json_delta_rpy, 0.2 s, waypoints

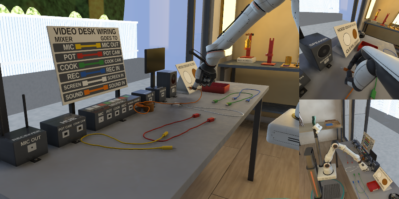R 684 -81 58, 38 15 -91, 38 -92 1, 0, tips 22 53 155, 26 77 157, 10 64 88, -14 61 79, -32 60 71. Base. Camera -112 1173 372, 65 -72 -25, -74 -67 0

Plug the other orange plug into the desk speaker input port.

{"arm": {"position": {"x": -48.9, "y": -5.0, "z": 15.2}, "rotation": {"roll": -0.8, "pitch": 2.2, "yaw": -6.9}, "thumb": {"thumb_x": 3.0, "thumb_y": 13.0, "thumb_z": -6.5}, "index": {"index_x": 3.0, "index_y": -14.0, "index_z": -9.0}, "middle": {"middle_x": 0.0, "middle_y": 0.0, "middle_z": -0.2}, "ring": {"ring_x": 0.0, "ring_y": 0.0, "ring_z": 0.9}, "little": {"little_x": 0.8, "little_y": 0.1, "little_z": 0.4}}, "base": {"forward": -0.1, "left": 0.0, "turn_left": 0.0}}
